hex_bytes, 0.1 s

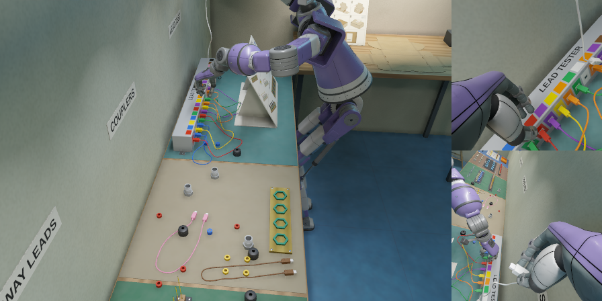R -47 393 1685, -1 100 0, -51 -1 -86, 8, tips 15 34 124, 24 56 125, 7 56 126, -10 43 56. L -90 813 1478, -2 100 2, 90 3 -43, 20, tips 15 -29 124, 24 -65 125, 6 -65 126, -10 -40 66. Base. Camera 966, 0 60 80, 100 1 0

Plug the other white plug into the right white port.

7977947E2800800800FFF800800800800800800800800800800800800800800800800800800C79800800800800800800800800800800800800800800800
